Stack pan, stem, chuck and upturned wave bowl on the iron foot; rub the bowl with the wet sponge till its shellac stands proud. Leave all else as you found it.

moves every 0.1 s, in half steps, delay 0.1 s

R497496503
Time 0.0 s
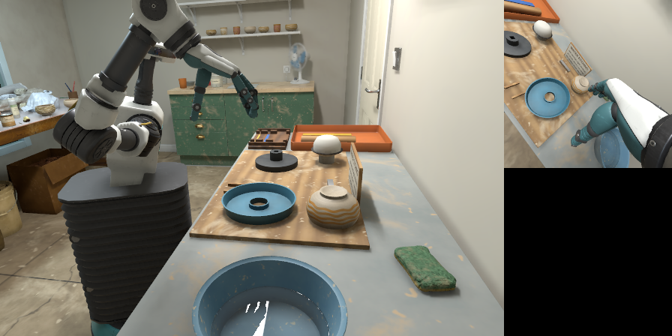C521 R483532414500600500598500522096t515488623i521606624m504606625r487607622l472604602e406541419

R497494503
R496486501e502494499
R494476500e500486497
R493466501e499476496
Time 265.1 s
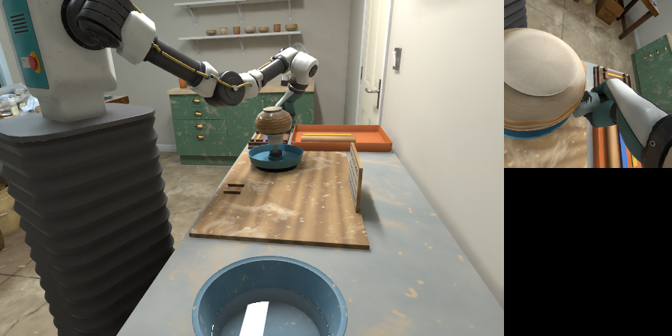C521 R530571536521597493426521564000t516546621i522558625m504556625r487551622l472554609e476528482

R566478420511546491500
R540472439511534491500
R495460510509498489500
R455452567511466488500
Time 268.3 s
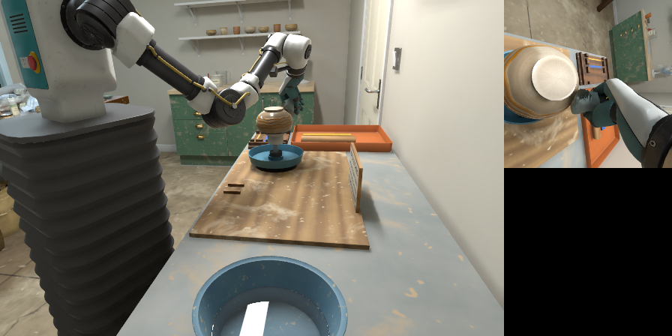C521 R532556532538592504443520579000t516546621i522558625m504556625r487551622l472554609e475539467

R520488459505524493500
R537488426503544495500
R525492431503540495500
R502490487502506496500
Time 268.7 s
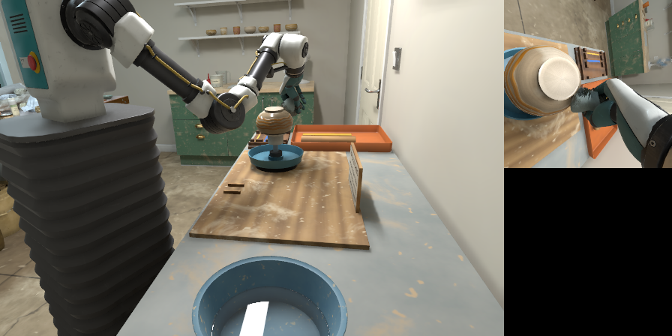C521 R537554522541591499460520589000t516546621i522559625m504556625r487551622l472554609e477541459

R479488547502472499500
R456494572500452500500
R449506557497454503500
R490510513495488507500
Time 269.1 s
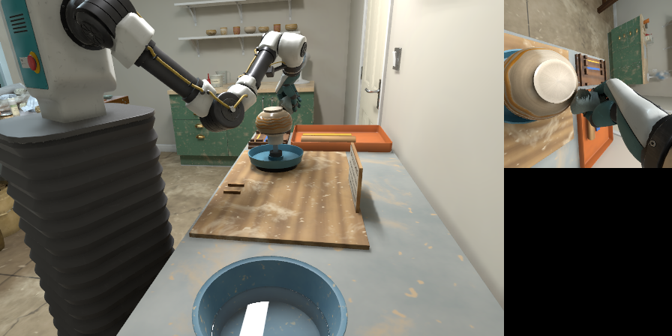C521 R532553530541591507443519580000t516546621i522558625m504556625r487551622l472554609e476541463

R539512469494526508500
R560522435493544511500
R552534432490540513500
R525536484489512515500
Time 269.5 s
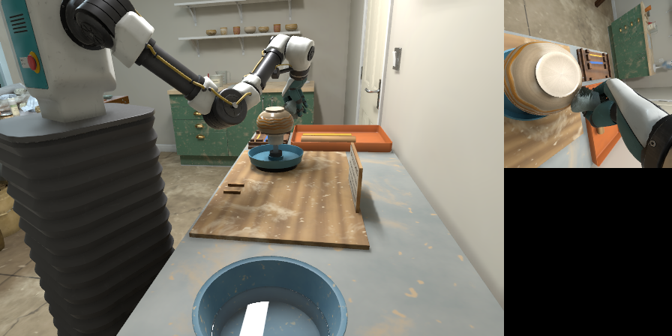C521 R539558523535594497455520587000t516546621i522559625m504556625r487551622l472554609e478539462

R499536548490480516500
R464534581490460516500
R432534574488454513500
R448532534489472512500
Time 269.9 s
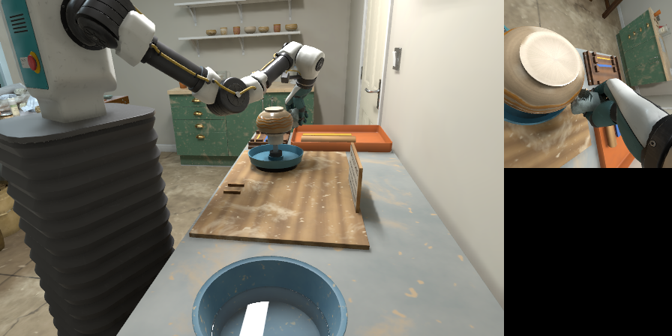C521 R537567532524597493441520578000t516546621i522558625m504556625r487551622l472554609e479532473

R506524476491508511500
R545518430494536508500
R547514410495546507500
R521510445497526505500
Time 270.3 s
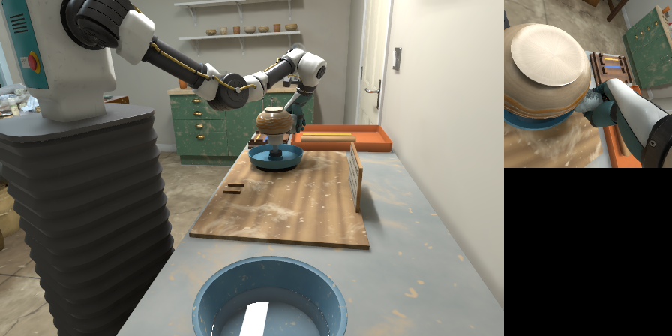C521 R538573526515598485445521581000t516546621i522558625m504556625r487551622l472554609e480530475

R494504521498490501500
R462496575502462499500
R431488580502450499500
R452488539
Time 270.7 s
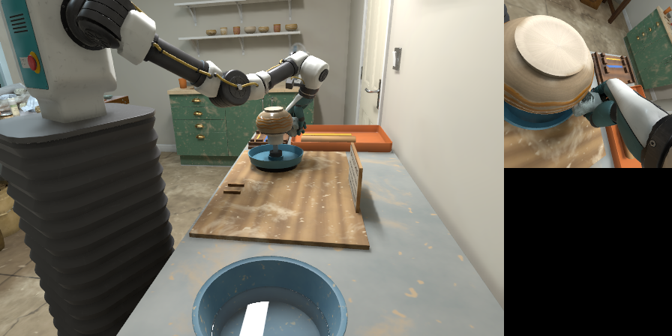C521 R535574530515598486437520575000t516546621i522558625m504556625r487551622l472554609e480527478

R510492484500508497500
R552494437502538496500
R552490413505546496500
R526484451506526495500
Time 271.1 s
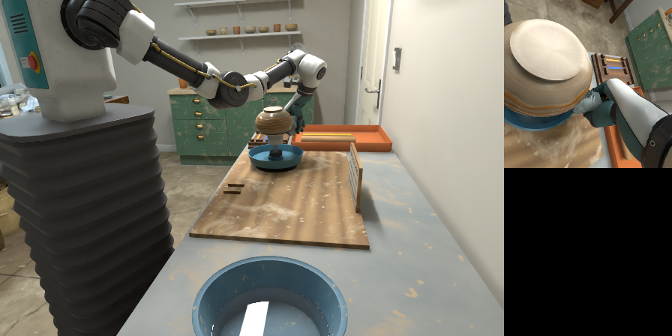C521 R539573524516598485447521582000t516546621i522559625m504556625r487551622l472554609e481531471

R497480527506488492500
R461474581508462488500
R428464585508452488500
R449460541509472489500
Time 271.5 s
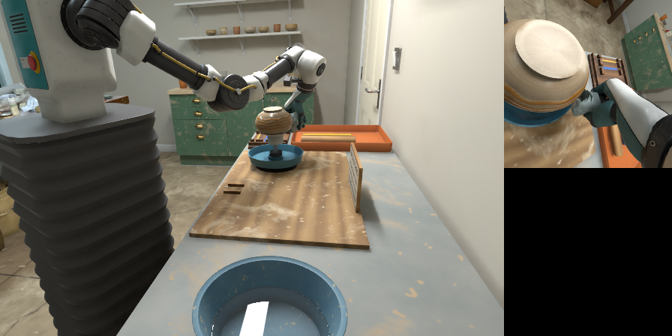C521 R533568535524597495433521572000t516546621i522558625m504556625r487551622l472554609e477531478

R510462481509508489500
R553466436511534488500
R552466419511542488500
R526474433508534491500
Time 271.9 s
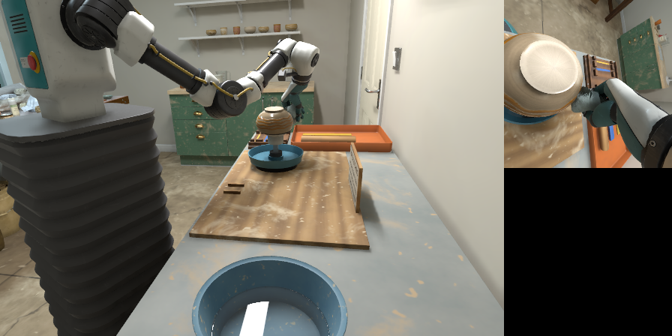C521 R538562528531595497444521580000t516546621i522559625m504556625r487551622l472554609e478534471

R506486464503520495500
R495494488
R496496498500502500500
hold
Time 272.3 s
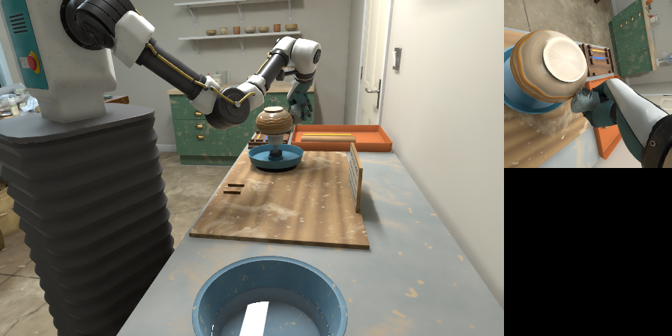C521 R541559521533594495455520587000t516546621i522558625m504556625r487551622l472554609e480538460

hold
hold
hold
hold
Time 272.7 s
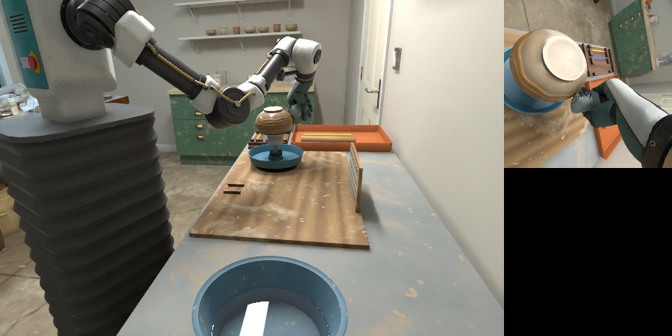C521 R541560521533594495456520587000t516546621i522558625m504556625r487551622l472554609e480538459

R482480526503494495500
R466464550507488489500
R449468551507484489500
R446482533505488493500
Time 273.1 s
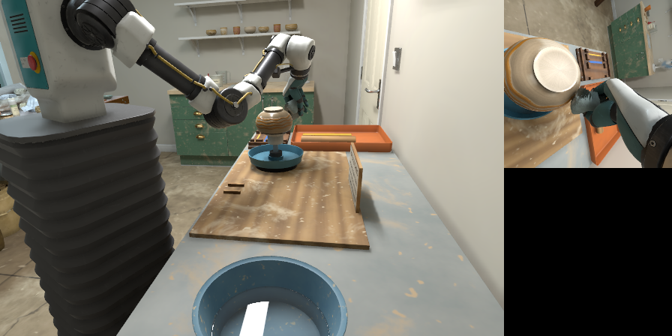C521 R537555527538593500452519585000t516546621i522558625m504556625r487551622l472554609e478538463

R481490493503508495500
R518488456503528495500
R529494433502540496500
R520498438502536499500
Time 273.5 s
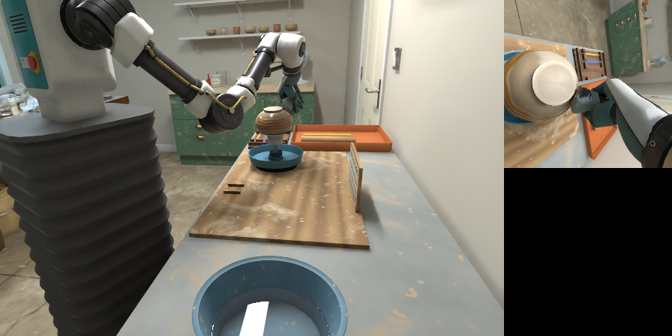C521 R535553524541591498461519590000t516546621i522559625m504556625r487551622l472554609e476541461

R505496490500504500500
R489494549497470503500
R466500577497452505500
R455508565497454505500
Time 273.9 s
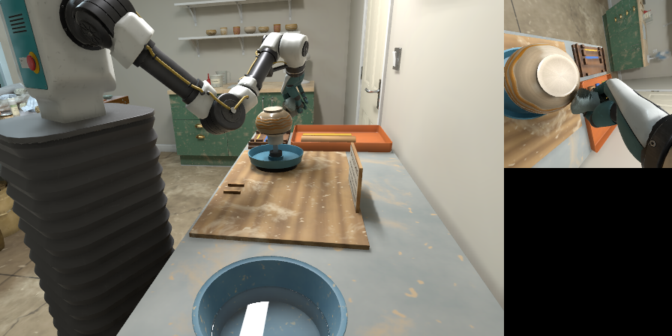C521 R535554527540592501453519586000t516546621i522558625m504556625r487551622l472554609e476540463

R489510515497486503500
R531506466498522501500
R541502428500542500500
R527496427502540499500
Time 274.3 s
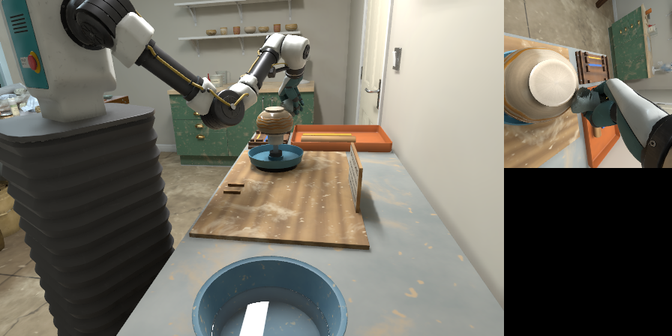C521 R536556526538593498455520587000t516546621i522559625m504556625r487551622l472554609e476539464

R500488484503506497500
R478480548503472495500
R451484571502454493500
R441492554502456493500
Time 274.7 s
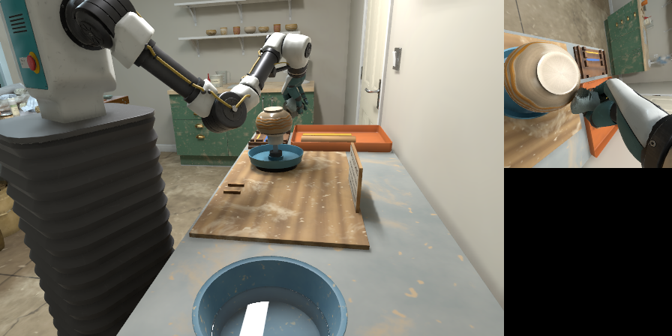C521 R534554528541591503450519584000t516546621i522558625m504556625r487551622l472554609e476540463

R478496508503488495500
R524496464502524499500
R542498435500542503500
R535504436498540504500
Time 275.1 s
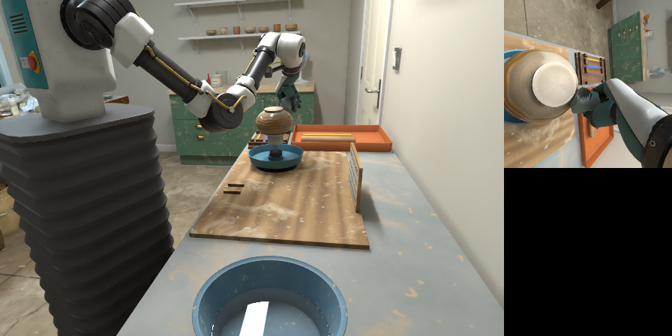C521 R536553524542591501457519588000t516546621i522559625m504556625r487551622l472554609e477541458

R513506491497508505500
R493506553494472508500
R464516584492454512500
R452528573490456513500
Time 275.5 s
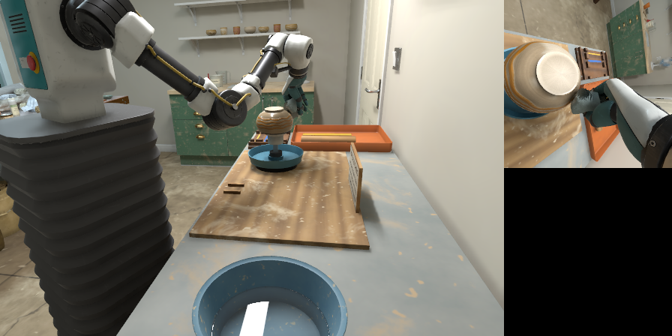C521 R535557530536593501446520582000t516546621i522558625m504556625r487551622l472554609e477538467

R494540518489490515500
R547546462487526516500
R559550418487544519500
R538544412489542518500
